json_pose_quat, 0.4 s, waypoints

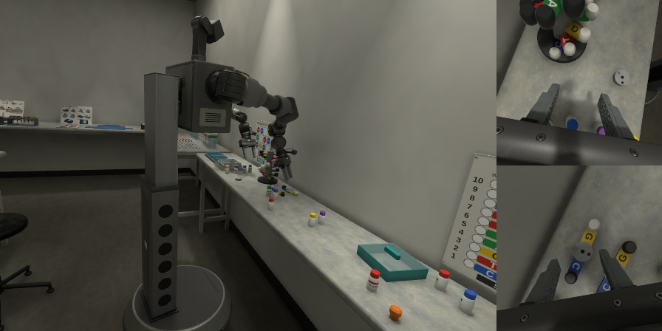R 585 -111 86, 20 -37 -91, -88 -47 0, 58. L 550 240 135, -5 -54 -84, -99 11 -1, 58. Base. Camera -413 -1085 467, 57 79 -24, 82 -56 9
{"right": {"position": [0.585, -0.111, 0.086], "rotation": [0.111, 0.837, -0.502, 0.185], "gripper": 0.058}, "left": {"position": [0.550, 0.240, 0.135], "rotation": [0.207, 0.639, -0.716, 0.189], "gripper": 0.058}, "base": [0.000, 0.000, 0.000]}

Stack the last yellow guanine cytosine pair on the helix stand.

{"right": {"position": [0.590, -0.128, 0.017], "rotation": [0.113, 0.814, -0.543, 0.173]}, "left": {"rotation": [0.208, 0.639, -0.716, 0.189]}}
